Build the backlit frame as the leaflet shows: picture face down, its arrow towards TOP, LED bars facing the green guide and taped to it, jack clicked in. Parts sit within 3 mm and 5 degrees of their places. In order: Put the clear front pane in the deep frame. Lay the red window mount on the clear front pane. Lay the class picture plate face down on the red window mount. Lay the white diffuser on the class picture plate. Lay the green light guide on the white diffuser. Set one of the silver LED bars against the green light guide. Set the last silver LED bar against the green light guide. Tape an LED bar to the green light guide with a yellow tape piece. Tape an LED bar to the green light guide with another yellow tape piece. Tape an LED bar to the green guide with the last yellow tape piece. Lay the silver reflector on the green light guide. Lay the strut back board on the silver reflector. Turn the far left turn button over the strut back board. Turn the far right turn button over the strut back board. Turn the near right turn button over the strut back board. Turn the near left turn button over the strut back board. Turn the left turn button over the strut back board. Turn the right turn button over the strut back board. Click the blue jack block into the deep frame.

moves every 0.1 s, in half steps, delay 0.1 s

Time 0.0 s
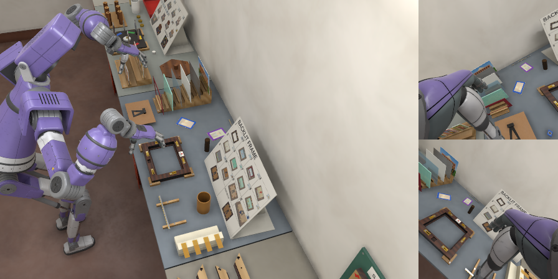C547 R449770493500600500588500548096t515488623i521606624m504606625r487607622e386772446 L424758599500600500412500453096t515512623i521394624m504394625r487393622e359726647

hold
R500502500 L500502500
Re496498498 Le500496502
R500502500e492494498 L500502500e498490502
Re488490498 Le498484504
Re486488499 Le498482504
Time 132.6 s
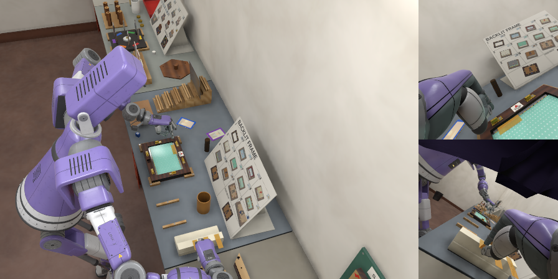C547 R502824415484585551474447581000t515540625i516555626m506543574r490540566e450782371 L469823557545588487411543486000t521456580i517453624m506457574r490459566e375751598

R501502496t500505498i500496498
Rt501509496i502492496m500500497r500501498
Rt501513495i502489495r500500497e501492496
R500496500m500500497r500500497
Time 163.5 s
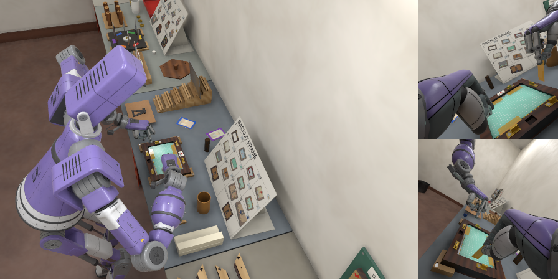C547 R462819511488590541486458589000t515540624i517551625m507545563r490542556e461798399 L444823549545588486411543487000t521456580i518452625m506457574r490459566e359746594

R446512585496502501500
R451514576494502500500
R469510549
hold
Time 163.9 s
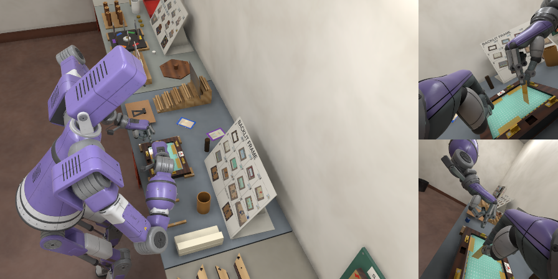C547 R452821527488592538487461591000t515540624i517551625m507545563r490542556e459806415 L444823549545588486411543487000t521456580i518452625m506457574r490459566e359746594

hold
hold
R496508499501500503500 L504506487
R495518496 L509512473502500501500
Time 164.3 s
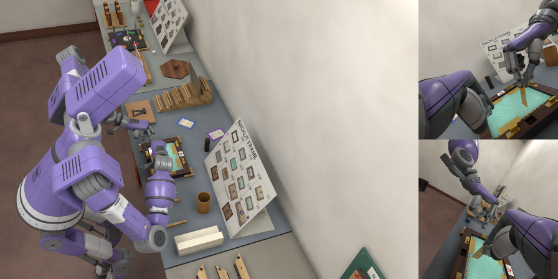C547 R452822527487591538488460591000t515540624i517551625m507545563r490542556e459806415 L445823548545588486411543487000t521456580i518452625m506457574r490459566e360747595

R501526484 L510516465
R507528473 L510516465
R510528472 L511514468
R508528475 L511514468
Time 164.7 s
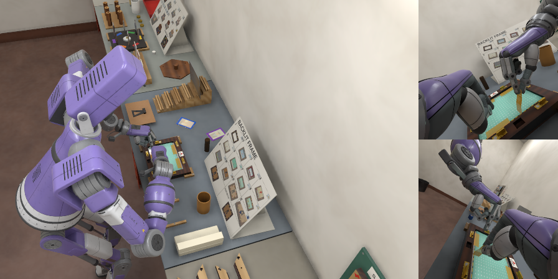C547 R453828522487591539488460591000t515540624i517551625m507545563r490542556e457806409 L447827540545589487411543487000t521456580i518452625m506457574r490459566e369754597

R506528483 L511516468
R504524489 L509516467
R503520492 L508520469
R501516496 L508522475
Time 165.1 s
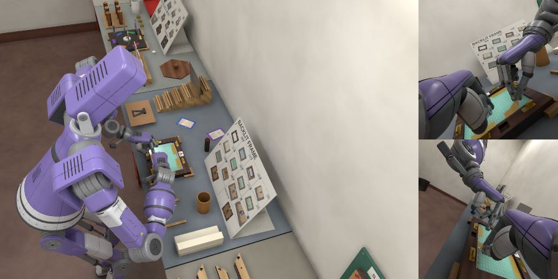C547 R454833519487591539488460591000t515540624i517551625m507545563r490542556e456806406 L449830533545589487411543487000t521456580i518452625m506457574r490459566e378762596

R501512498 L507522479
R500506500 L505518485
R500504500t502510497r499501499 L503510491
L501502496
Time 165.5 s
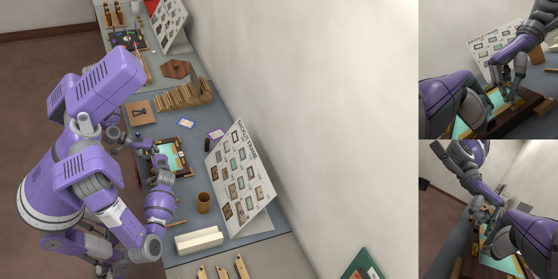C547 R454835519487591539488460591000t515540624i517551625m507545563r490543556e456806406 L450834530545589487411543487000t521456580i518452625m506457574r490459566e383767595

hold
hold
L501510496
L505520491
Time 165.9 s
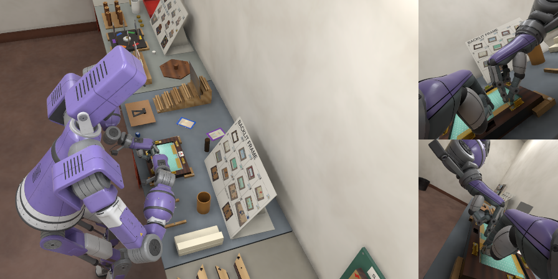C547 R454835519487591539488460591000t515540624i517551625m507545563r489543555e456806406 L450835530545589487411543487000t521456580i518452625m506457574r490459566e383768595

L504518493
L501512498
L498508499
L500508500
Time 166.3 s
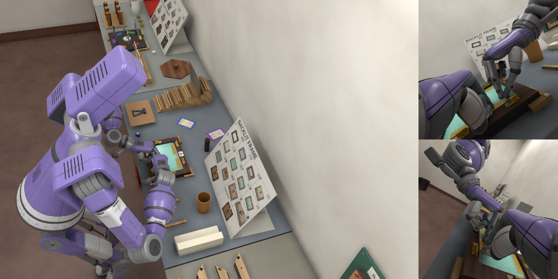C547 R454835519487591538488460591000t515540624i517550625m507545563r489543555e456806406 L451838529545588487411543487000t521456580i518452625m506457574r490459566e385770594

Li499500500
hold
hold
Rt501505498i500495498
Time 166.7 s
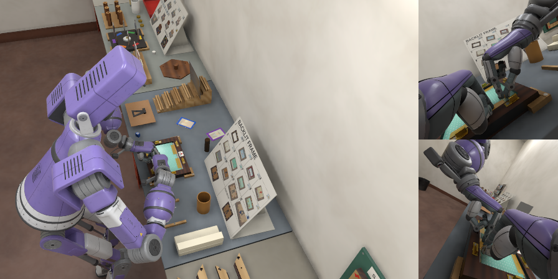C547 R454835519487591539488460591000t515540624i517550625m507545563r489543555e456806406 L451838528545588487411543487000t521456580i517452625m506457574r490459566e385770594

Rt500499500i500499500
Ri500501500
Rt500498500i500502500
Rt500498500i500503500
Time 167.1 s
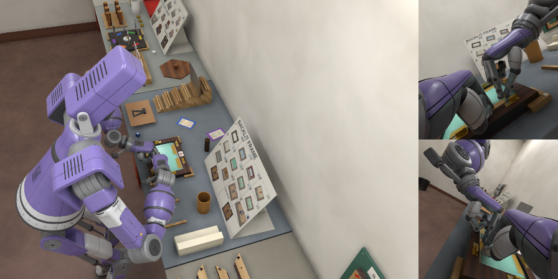C547 R454835519487591539488460591000t515538625i517550625m507545563r489543555e456806406 L451838528545588487411543487000t521456580i517452625m506457574r490459566e385770594

Rt501498500i500505500 L499506502
Rt501494500i499512500m500499504r500498504
Rt501494500m500498507r501497506 Li500501500
Rt501494499i499508499m500498507r501498507
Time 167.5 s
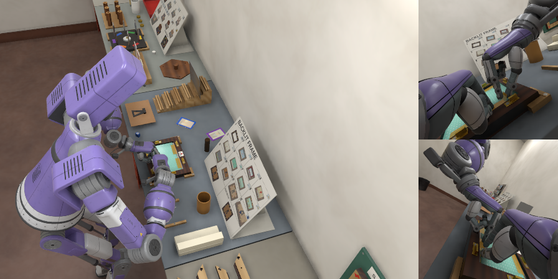C547 R454835519487591539488460591003t514532625i517558625m507544567r490541559e456806406 L451838528545588487411543487000t521456580i517452625m506457574r490459566e385770594

Ri499503500m500498504r500499506
R501498498m500500502r500500504
R501498496t500502500m500500502r500500503
R504496495t500503501
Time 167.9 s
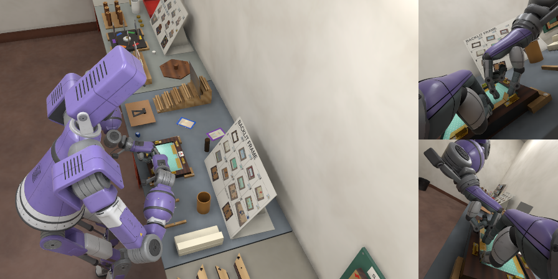C547 R454835518487591539488460591007t515530624i516561625m507542571r490540565e456806405 L451838528545588487411544487000t521456580i517452625m506457574r490459566e385770594

R504496495m499500502
R503494492m499501502
R503494492
R503490492
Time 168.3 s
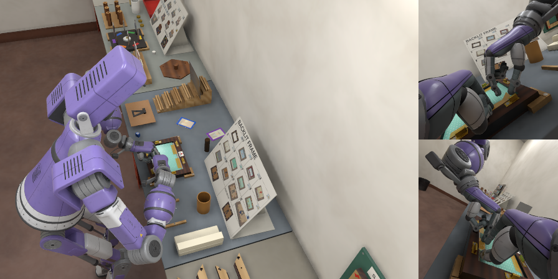C547 R454834517487591539488460591005t515532625i516561625m506543574r490540566e456805404 L451838528545588487411544487000t521456580i517452625m506457574r490459566e385770594

R505486491 Li500502499
R506476487 L500502500
R506466483 L501492498i500503499
R517458474496506501500 L504488489
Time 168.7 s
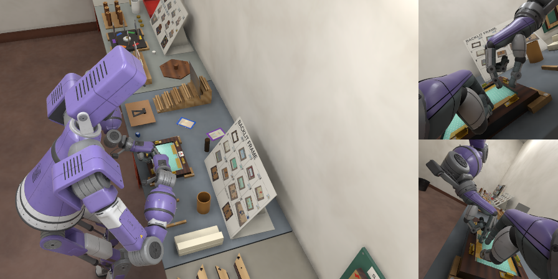C547 R455829514487591539488460591005t515532625i516561625m506543574r490540566e458803401 L451837528545589487411543487000t521456580i517453624m506457574r490459566e385770594

R540454463487518500500 L508494475i500501500
R555452455483528501500 L508506475i500499500
R562452453481532500500 L504514487e522518492
R565450450479532499500 L500512494
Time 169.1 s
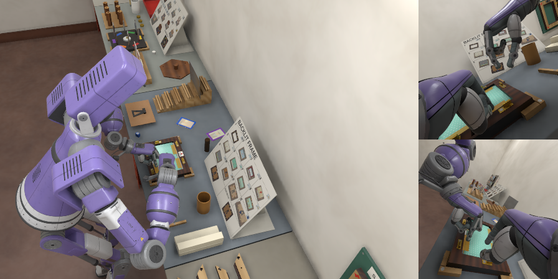C547 R467818504493595530505471595005t515532625i516561625m506543574r490540566e461797396 L452838524545589487411543487000t521456580i518454624m506457574r490459566e389774593

R562452447482530498500 L500506500
R557448443482532498500 L501500498i500499500
R549448441482532498500 L501490496
R546446439482532496500 L504486489
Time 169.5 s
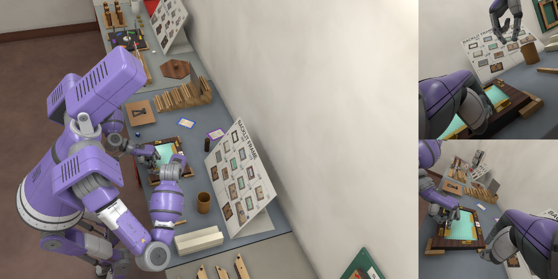C547 R479807491500599517528484595005t515532625i516561625m506543574r490540566e466789391 L452837523544589487411543487000t521456580i518455624m506457574r490459566e389774593

R539448441484532497500 L508494477i500499500
R527462456488526498500 L506506475
R513480479 L505514485
R503496497498502499500 L501514496i500499500
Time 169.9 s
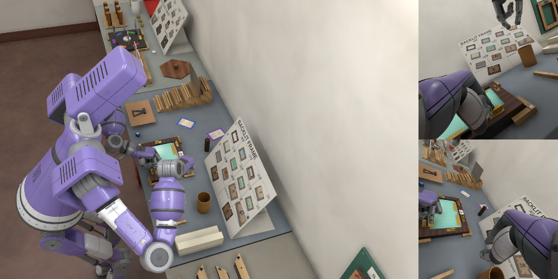C547 R486799482504600509545491589005t515532625i516561625m506543574r490540566e469783388 L454838519544589487411543487000t521456580i518455623m506457574r490459566e393778591

Li499497501
L500498500
L500486500
L497470514i499497501
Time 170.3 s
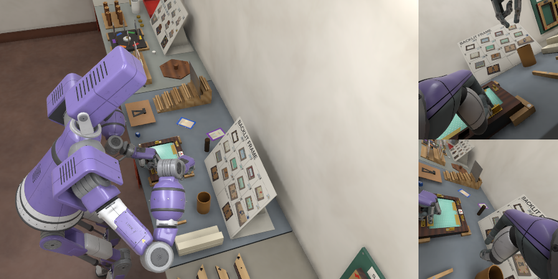C547 R486799482504600508545491589005t515532625i516561625m506543574r490540566e469783388 L454837519544589487411543487000t521456580i517454624m506457574r490459566e393778591

L490456535i500498501e466448525
L488462536
L494482519
hold
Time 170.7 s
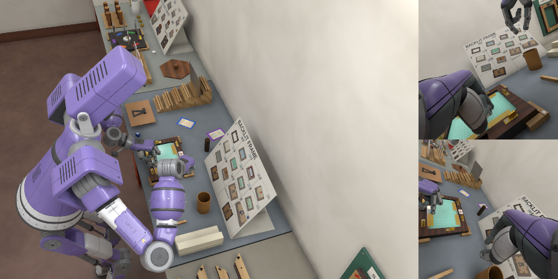C547 R485799482504600508544491589005t515532625i516561625m506543574r490540566e469783388 L452830525544589487411543487000t521456580i517452625m506457574r490459566e386769594

hold
hold
hold
L527500509
L555500518
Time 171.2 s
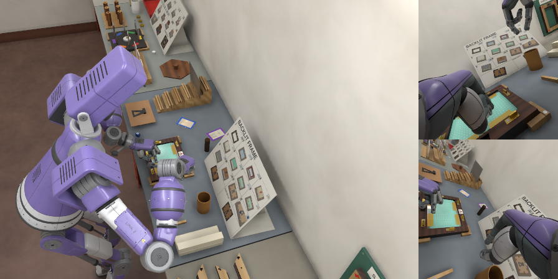C547 R486799482504600508544491589005t515532625i516561625m506543574r490540566e469783388 L452830525544589487411543487000t521456580i517452625m506457574r490459566e387769595

L566500522
L561500520e529490501
L536500512
hold
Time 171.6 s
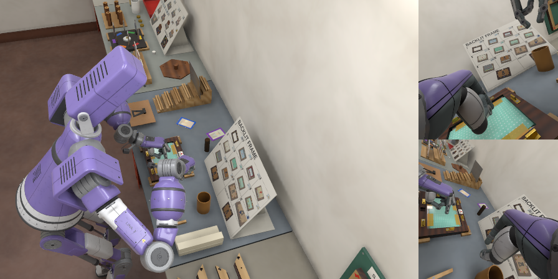C547 R486799482504600508544491589005t515532625i516561625m506543574r490540566e469783388 L466830529545589487411543487000t521456580i517452625m506457574r490459566e392767595

hold
hold
hold
hold
B498504500
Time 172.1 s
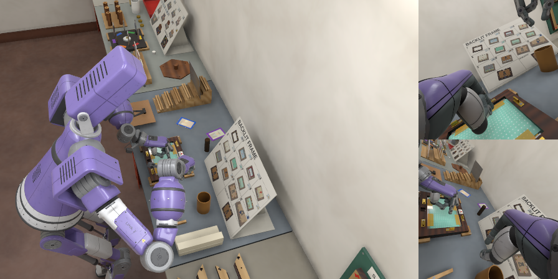C547 R486799482504600508544491589005t515532625i516561625m506543574r490540566e469783388 L466830530545589487411543487000t521456580i517452625m506457574r490459566e392767595

B495510500
B492517500
B489523499
B487528499
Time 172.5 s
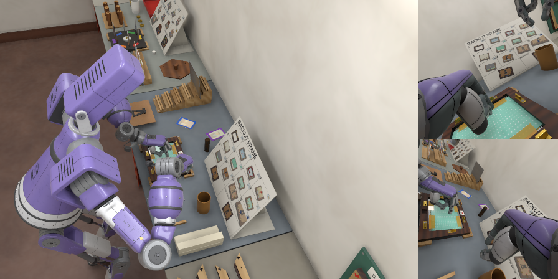C547 R482799486504600508544491589005t515532625i516561625m506543574r490540566e463783393 L462830534544589487411543487000t521456580i517452625m506457574r490459566e387767600

B485531499
B484533500
B484534500
B484533500
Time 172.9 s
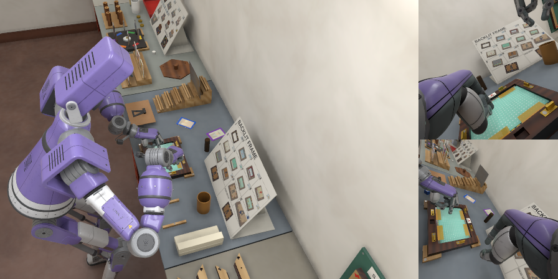C547 R471799497504600508545491589005t515532625i516561625m506543574r490540566e452783404 L452830545545589487411543487000t521456580i517452625m506457574r490459566e377767612

B485530499
B488526499
B490521499
B493515500
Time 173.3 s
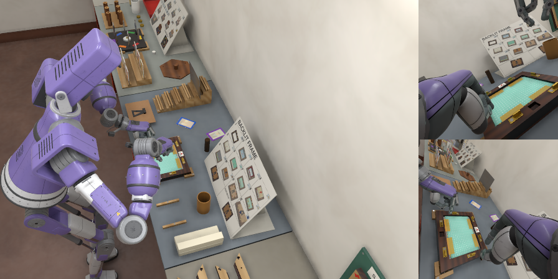C547 R461799507504600508545491589005t515532625i516561625m506543574r490540566e443783413 L442830555545589487411543487000t521456580i517452625m506457574r490459566e368767621

B496508500
hold
hold
hold
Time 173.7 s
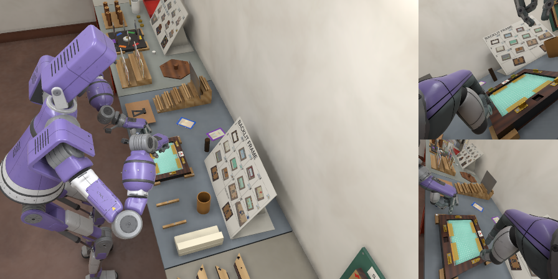C547 R459799509504600508545491589005t515532625i516561625m506543574r490540566e441783415 L440830557545589487411543488000t521456580i517452625m506457574r490459566e366767623

hold
R497500501
hold
hold
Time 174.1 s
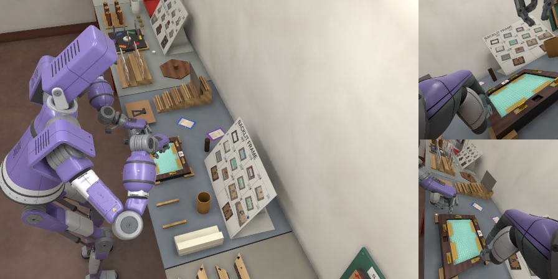C547 R459799509504600508545491589005t515532625i516561625m506543574r490540566e441783415 L440830557544589487411543488000t521456580i517452625m506457574r490459566e366767622

hold
Lt499500507i499493502m500500503
Lt498507527i499475504m499496520r500502511
Lt496530542i501458503m498474543r499494535
Lt495548535i503458499m498451544r497460553
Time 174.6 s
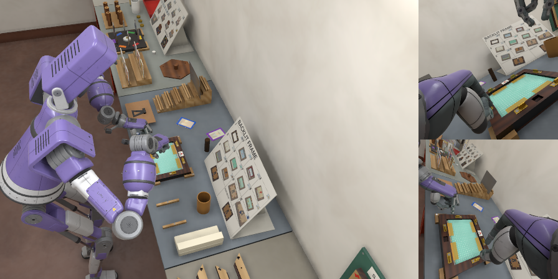C547 R459799509504600508545491589005t515532625i516561625m506543574r490540566e441783415 L440830557544589487411543488007t519463607i517430629m505452597r490462581e366767623

Lt496549516i502466496m499443528r498441543
Lt498529501i503479495m500465508r499447519
Lt499513498m500481501r500471502
Lm500493500r500485498
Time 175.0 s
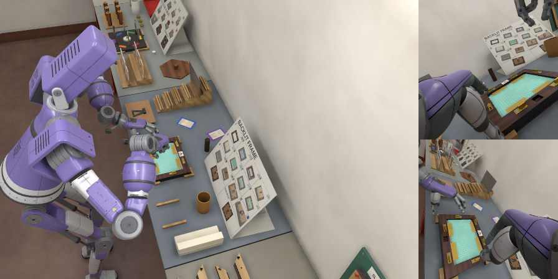C547 R459799509504600508545491589005t515532625i516561625m506543574r490540566e441783415 L440830557544589487411543488096t515510623i520398625m504398625r488401623e366767623

Li501496499m500496500
R503500497 L501498503t500494501i501500500m500502499r500499499
R525500477 L515484526499498502500t500488501i500506500m500508499r500507499
R549500453 L532468551499496504500t500485501i500511500m500512500r500511499
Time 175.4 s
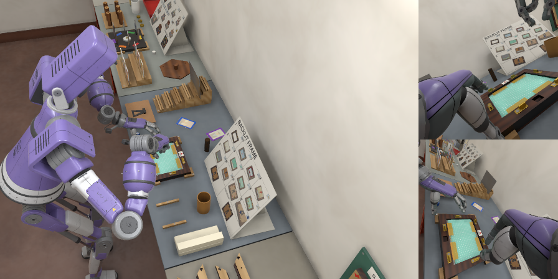C547 R461799507504600508545491589005t515532625i516561625m506543574r490540566e441782413 L441829559544589487410542487092t515506624i521400626m504397625r488397622e365765623

R559500442 L541458562498496506500t500487500i500509499m500513500r500511500
R562500440 L539458566497496508500t500488500i500509499m500513500r500512500
R560500440 L537458567496494507500t500487500i500512500m500512500r500512500
R561500438 L537458567496492507500t500485500i500513500m500512500r500511500
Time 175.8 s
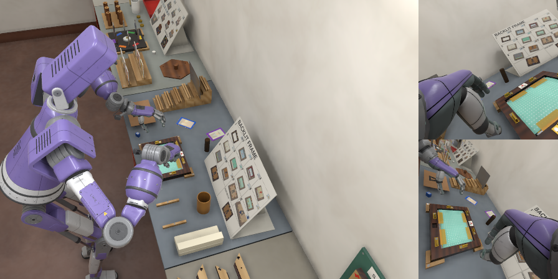C547 R474799494504600508545491589005t515532625i516561625m506543574r490540566e436774402 L449820574540591486409538483060t515489624i521414625m504414625r488413622e359755626

R561500436 L536458569497494508500t500488500i500513500m500512500r500512500
R558500439 L536458571497494508500t500491500i500512500m500512500r500512500
R535502463 L534462568497494508500t500491500i500512500m500512500r500512500
R513500487 L536464569496496505500t500500499i500501500m500501500r500507500
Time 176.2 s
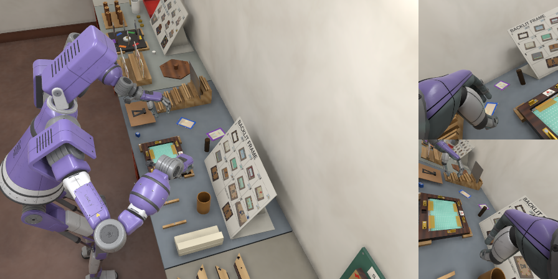C547 R485799482504600509545491589005t515532625i516561625m506543574r490540566e432769397 L457811588535593486408532478031t515476625i521430625m504429625r488428622e356749626

L539464572496496505500t501490498i500505499m500502499r500506500e506474502
L538466569498496506500t500498500i500503500m500504500
L539466568499498504500t500495499i500505499m500503499
L539468568499498504500t499503501i500499501m500500501
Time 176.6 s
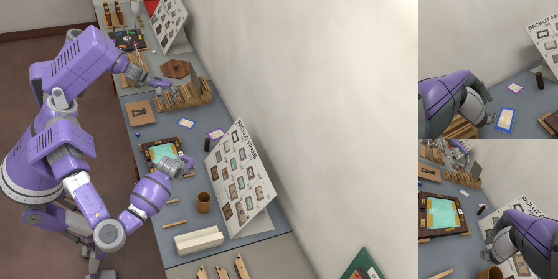C547 R486799482504600508545491589005t515532625i516561625m506543574r490540566e432768397 L466803604532593485407528475022t515471624i521434625m504433625r488433622e358744627

L541468568499498504500t500501500i500499500m500499500
L542466571497498503500t501491498i500505499m500503500
L543468569497498503500t500500501i500501500m500501500
L544468569499498504500t500497500i500502500m500501500
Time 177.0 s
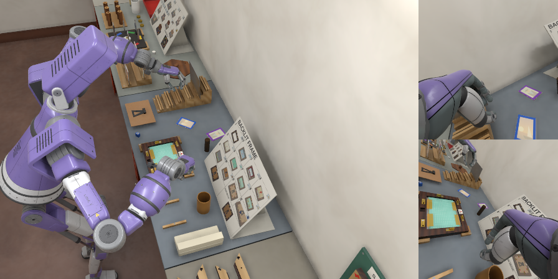C547 R485799482504600508545491589005t515532625i516561625m506543574r490540566e432769397 L475796619530594483407525473016t516467623i521437624m504434625r488434622e365740626

L543470569499498504500t499505501i500498501m500501500
L544470571499498504500
L544474571499496504500
L544476569499496504500
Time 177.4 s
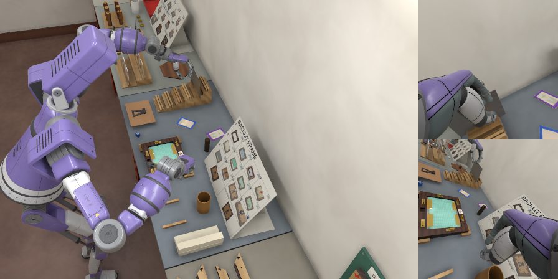C547 R485799482504600508545491589005t515532625i516561625m506543574r490540566e432769397 L484790634527595482407522471021t515471624i521435625m504435625r488434622e376739625

L546480570498496506500
L546488566496496507500
L529494541
L510498516501498503500
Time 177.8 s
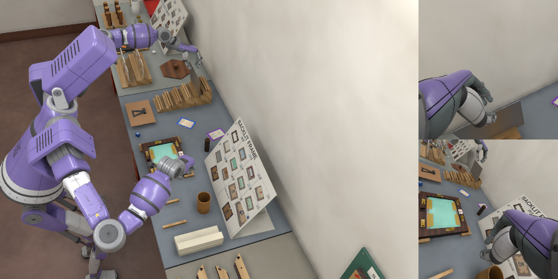C547 R486799482504600508545491589005t515532625i516561625m506543574r490540566e432769397 L493786646524595480406517469022t515471624i521435625m504435625r488434622e391741620

hold
hold
L499526504t500498500i500502500m500501500r500502500e500504500
L499548504501500498500t500496500i500505500m500504500r500505500
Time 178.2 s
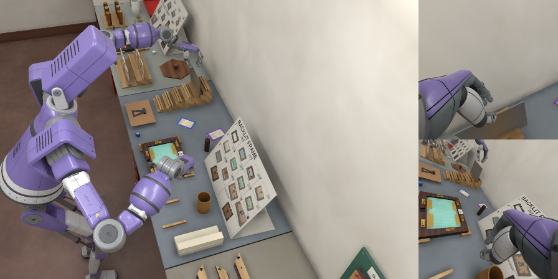C547 R485799482504600508545491589005t515532625i516561625m506543574r490540566e432769397 L493788647523595481406517469021t515471624i521435625m504435625r488434622e392741620

L501544504i500505500
L501528503t500496500i500506500m500504500r500505500
L500514500t500497500i500506500m500504500r500505500
Lt500497501i500506500m500504501r500505500
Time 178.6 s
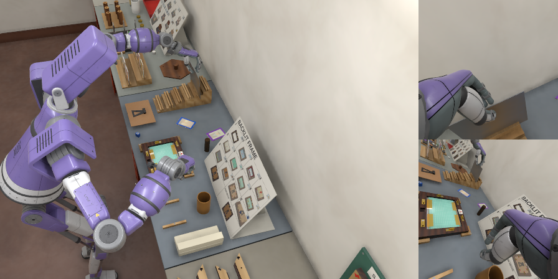C547 R486799482504600508545491589005t515532625i516561625m506543574r490540566e432769397 L493795648524595481407517469010t515466624i521442626m504440625r488440622e392745619

Lt500497500i500506499m500504500r500505500
Lt500496500i500506500m500505500r500505500
Lt500494500m500505500r500505500
Li500500499m500505500r500504500
